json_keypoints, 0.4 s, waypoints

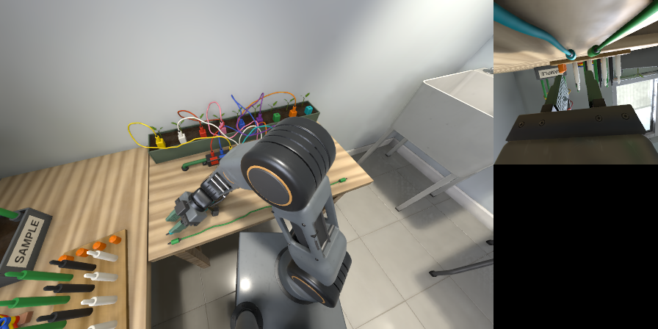R 180 406 56, -48 73 -49, -83 -55 -1, 32. Base. Head 1 53. Camera 14 168 603, 60 1 -80, 2 -100 0
{"arm": {"points": [237.7, 319.1, 115.8, 201.9, 420.5, 56.6, 158.7, 391.8, 56.3]}, "base": [0.0, 0.0, 0.000], "head": [0.017, 0.924]}

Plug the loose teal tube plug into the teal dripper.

{"arm": {"points": [226.6, 330.2, 80.5, 189.8, 430.2, 21.3, 153.5, 407.5, 21.1]}}
